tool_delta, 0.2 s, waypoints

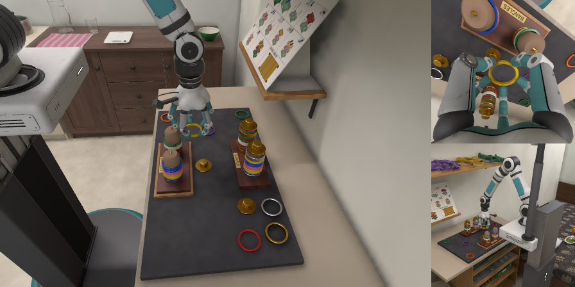R -57 477 596, 1 100 0, 35 0 94, 55, tips 0 -35 147, 34 -11 147, 21 29 146, -21 30 146, -33 -11 146. Base. Camera 1464, 2 67 74, 100 -3 0

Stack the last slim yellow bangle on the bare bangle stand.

R519415486500500499485t500503499i497501500m499497499r503497499l502500500 B500500500
